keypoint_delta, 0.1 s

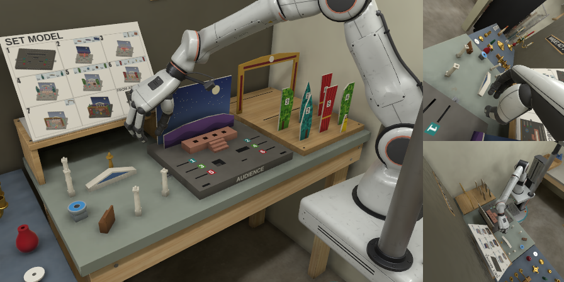R -181 505 972, -16 96 22, -82 0 -57, 31, tips 22 41 176, 33 93 178, 9 93 177, -14 57 93, -30 55 84. Base. Camera 1436, 0 48 88, 100 -1 0

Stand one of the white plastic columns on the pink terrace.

R450501475491497510484495504t500498500i500501500m500501501r500501501l500500501 B500500500
